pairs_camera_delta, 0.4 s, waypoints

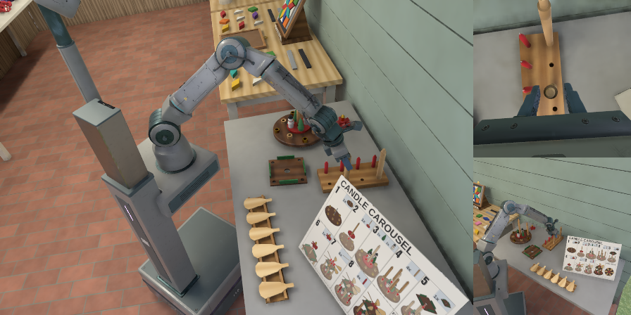R 389 16 1238, 53 61 60, 5 68 -73, 41. Base. Camera 1027, -14 -73 -67

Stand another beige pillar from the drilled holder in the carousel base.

position x=+11 y=+13 z=+11 rotation rx=+0.0 ry=+0.2 rz=-0.1 | base forward=+0 left=+0 turn_left=+0.0
